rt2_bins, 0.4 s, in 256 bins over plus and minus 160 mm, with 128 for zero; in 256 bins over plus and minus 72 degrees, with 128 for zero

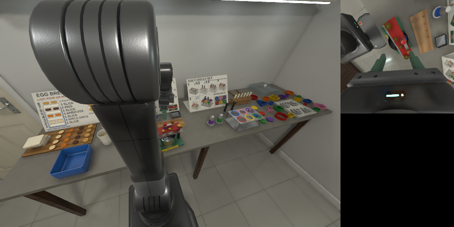R 384 -126 284, 0 0 -100, 94 -34 0, 66. Base. Camera -88 -23 685, 74 -20 -65, -27 -96 0

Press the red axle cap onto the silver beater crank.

1 128 128 128 128 128 128 102 128 128 128
